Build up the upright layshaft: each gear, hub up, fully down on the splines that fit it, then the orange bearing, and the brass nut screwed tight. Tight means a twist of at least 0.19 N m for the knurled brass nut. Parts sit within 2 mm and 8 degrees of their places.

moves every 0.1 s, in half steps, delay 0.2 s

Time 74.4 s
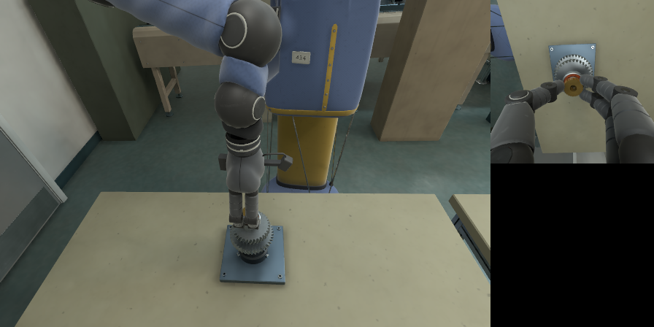C542 R493613339500600500482500402027t500474676i515523677m485524677e423509420

R501498502500424500500t500498500e509486501
R501498502500408500500t500499499m500501500
R503496501500406500500t500499499
R501498502500406500500t500499500i500501500m500501500e509482503
R501498502500406500500t500499500
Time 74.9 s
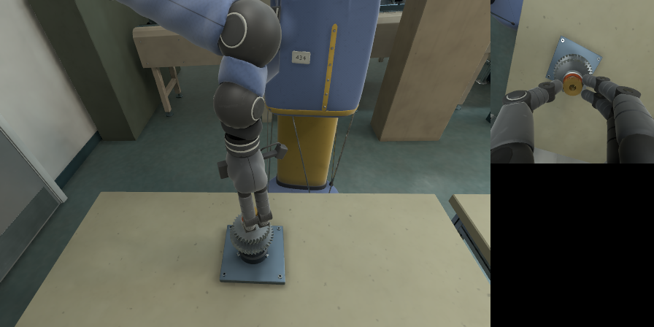C542 R492613339500600500539500408034t500471676i515527677m485528677e424506421

R501496502500408500500t500498500i500502500e512480505
R503498501500406500500i500503501m500501501
R502496499500406500500t500498501e514478504
R502496499500406500500
R503498501500406500500m500501500e514478506
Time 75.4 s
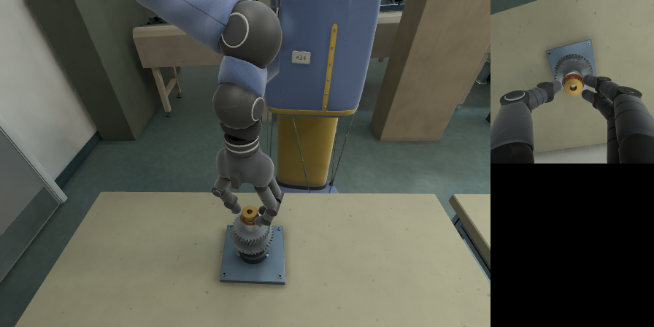C542 R492613339500600500596500474038t500469676i515529678m485530678e427500423

R503498501499404498500
R503496501499402498500e518478505
R503496501500404500500
R504496501500402500500
R504498499500402500500e522476504
